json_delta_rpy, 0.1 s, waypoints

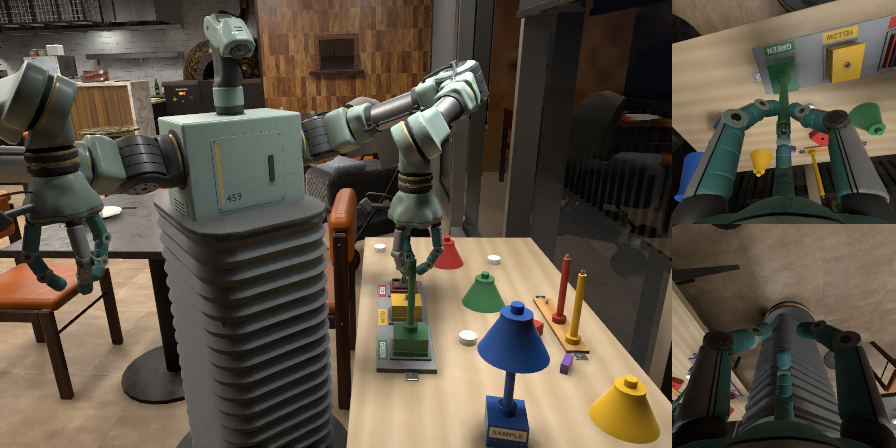R 354 -380 288, 0 0 -100, -99 -13 0, 33, tips 0 -25 147, 21 13 147, -21 12 147. L 456 152 193, 0 0 -100, -93 36 0, 10, tips 0 13 147, 13 -4 147, -10 -6 146. Base. Camera 1052 -424 559, -78 53 -32, 57 82 -3

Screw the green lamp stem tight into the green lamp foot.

{"right": {"position": {"x": 0.0, "y": -0.3, "z": -0.1}, "grip": 0.24, "thumb": {"thumb_x": 0.0, "thumb_y": -0.6, "thumb_z": 0.1}, "index": {"index_x": 0.0, "index_y": -0.1, "index_z": 0.0}, "middle": {"middle_x": 0.1, "middle_y": -0.1, "middle_z": 0.0}}, "left": {"position": {"x": 0.4, "y": -0.3, "z": 0.8}, "rotation": {"roll": 0.1, "pitch": 0.0, "yaw": 42.2}, "grip": 0.11, "thumb": {"thumb_x": 0.0, "thumb_y": 3.6, "thumb_z": 0.2}, "index": {"index_x": 2.8, "index_y": -3.0, "index_z": 0.4}, "middle": {"middle_x": -3.2, "middle_y": -2.4, "middle_z": 0.1}}, "base": {"forward": -0.6, "left": 0.4, "turn_left": 0.0}}
